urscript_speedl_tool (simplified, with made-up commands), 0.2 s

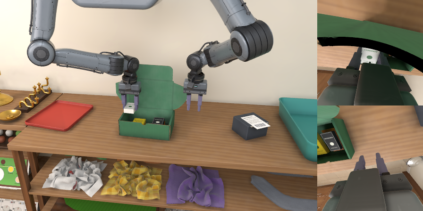R 160 522 1081, 0 100 0, 99 0 -16, 35. L -125 569 1179, 0 100 0, 98 0 -17, 47. Base. Camera 1544, 1 43 90, 100 -1 0

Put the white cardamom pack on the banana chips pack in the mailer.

right: speedl(in_tool([0.000, 0.000, 0.000, 0.00, 0.00, 0.00]), a=5)
right: rq_move(161)
left: speedl(in_tool([0.002, 0.119, 0.004, 0.00, 0.00, 0.00]), a=5)
left: rq_move(133)
set_base([0.000, 0.000, 0.00])
